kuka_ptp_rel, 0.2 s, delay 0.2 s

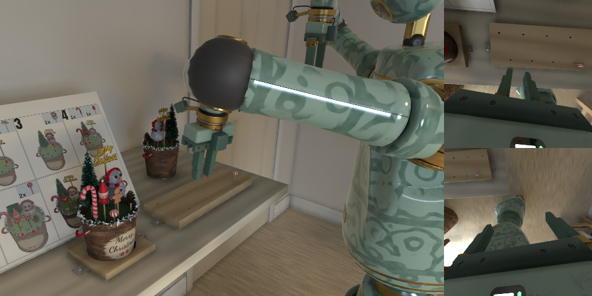R joints 131 56 -70 132 -98 140 -137, 279 -222 1172, 0 0 -100, -17 -99 0, 110. L joints 114 27 -107 108 116 -85 75, 486 80 954, 15 -5 -99, -49 -87 -3, 24. Torso joints 279. Camera 240 799 1289, 25 -91 -34, -96 -29 5

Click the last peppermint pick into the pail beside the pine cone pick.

R: PTP_REL {A1 -0.01, A2 -0.07, A3 -0.02, A4 -0.03, A5 -0.01, A6 -0.01, A7 0.04}
L: PTP_REL {A1 -0.45, A2 -8.38, A3 -0.08, A4 -4.13, A5 0.98, A6 0.35, A7 5.26}
